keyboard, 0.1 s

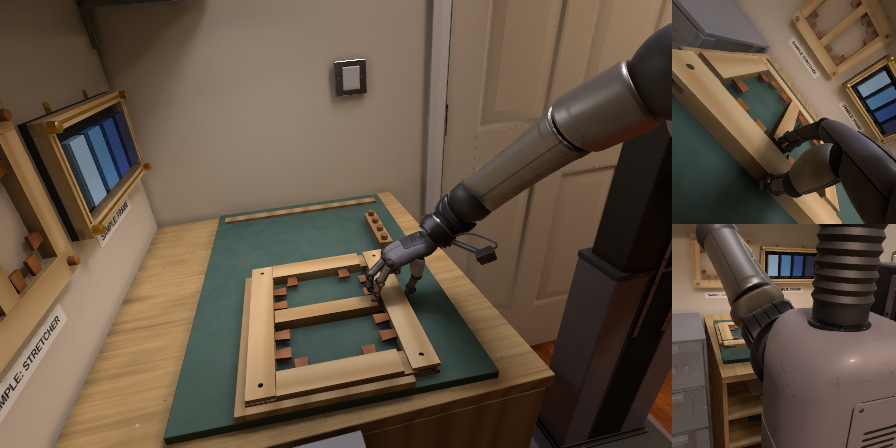R 69 410 510, -21 98 -3, -96 -21 -16, 45, tips 12 17 106, 19 75 107, 5 73 104, -8 34 52. Base. Camera 449, -4 46 88, 100 8 0

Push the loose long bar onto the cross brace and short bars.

> a1 z4 thumb -1 -20 3 index 1 6 -1 middle 0 5 1 ring 0 0 2
